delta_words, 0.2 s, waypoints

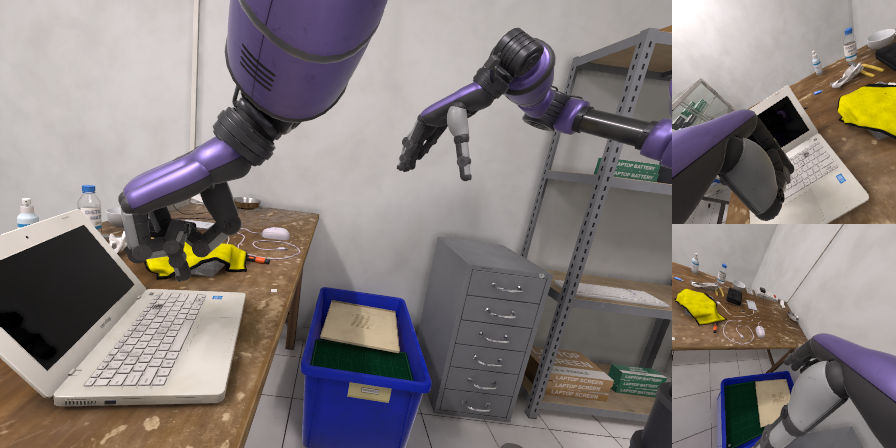R 283 17 952, 0 100 0, -70 0 72, 168, tips 26 -18 216, 37 182 218, 7 183 219, -22 184 213, -49 181 180. L -236 234 525, 2 100 10, 98 -3 17, 0, tips 37 -77 140, 31 -82 217, 10 -77 130, -17 -70 116, -39 -68 104. Camera 350, 3 22 97, 99 -13 0

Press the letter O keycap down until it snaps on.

R right 0 L left 14 down 21 away 4 tipnear 1 tipleft 6t500500501i500498501m500500500r500500500l500500501
